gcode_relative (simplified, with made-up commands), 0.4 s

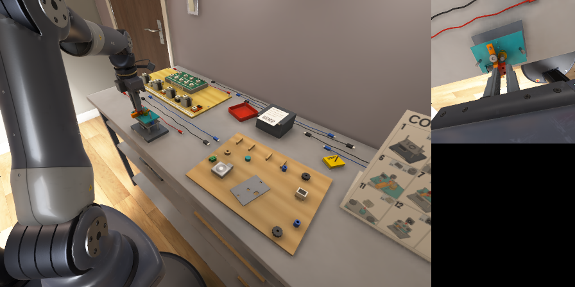R 451 323 130, 0 1 -100, -14 -99 -1, 14. Base. Camera 99 -297 522, 60 44 -67, 59 -81 0

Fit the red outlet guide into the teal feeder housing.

G91 G1 X0.9 Y-0.5 Z-4.9 A0.3 B0.4 C0.5 S6.9
